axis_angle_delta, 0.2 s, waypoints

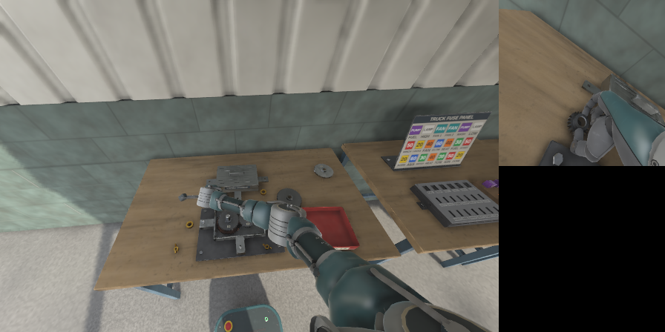R 609 123 826, 2 8 -100, 100 -6 2, 15, tips 18 26 107, 18 66 108, 7 45 63, -10 43 55, -22 42 51. Base. Head -8 47. Camera 133 -13 1569, 67 -10 -73, -14 -99 0

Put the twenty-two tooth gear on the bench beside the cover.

position: -0.1 -0.1 -0.4; rotation: -0.85 0.41 -0.34 0.1; gripper: 1.8; thumb: -0.1 -0.3 0.1; index: 0.1 0.2 0.0; middle: 0.0 0.0 0.0; ring: 0.0 -0.1 0.0; little: 0.1 -0.1 0.0
base: 0.0 0.0 0.0
head: 0.6 -0.1
